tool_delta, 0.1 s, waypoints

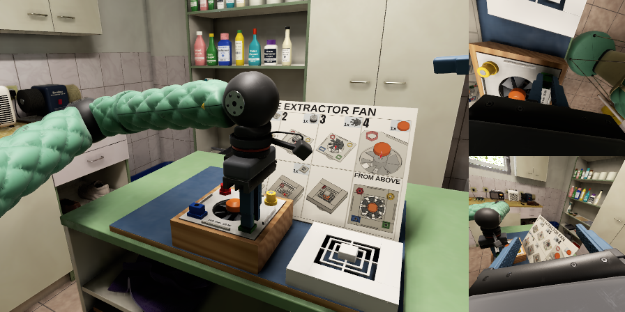R 323 -2 454, -54 7 84, 77 -37 52, 110. L 24 279 488, 0 100 1, -48 0 -87, 17. Camera 1263, -1 32 95, 100 2 0

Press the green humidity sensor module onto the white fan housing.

R500500500500500500500 L500500509500500499483
